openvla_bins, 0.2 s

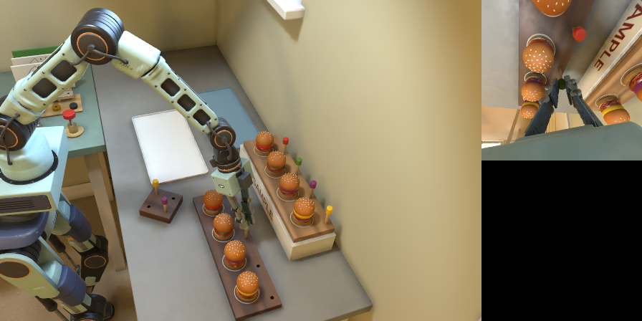R 15 166 1205, 24 83 50, 60 -53 60, 16. Base. Camera 1044, 4 -73 -69

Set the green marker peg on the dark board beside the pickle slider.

127 131 132 128 128 128 19 128 128 128
